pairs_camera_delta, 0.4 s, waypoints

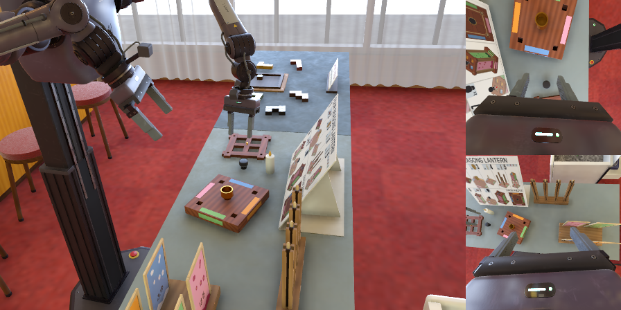R -161 -77 959, 58 69 42, -6 56 -83, 110. L 25 -75 1431, -5 94 34, -91 -18 38, 58. Base. Camera 1694, -6 -84 -54

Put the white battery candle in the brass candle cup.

R: position x=+0 y=+0 z=+0 rotation rx=+0.1 ry=+0.0 rz=+0.0 | L: position x=+68 y=-14 z=+64 rotation rx=-9.4 ry=-20.0 rz=-10.7 | base forward=+0 left=+0 turn_left=+0.0
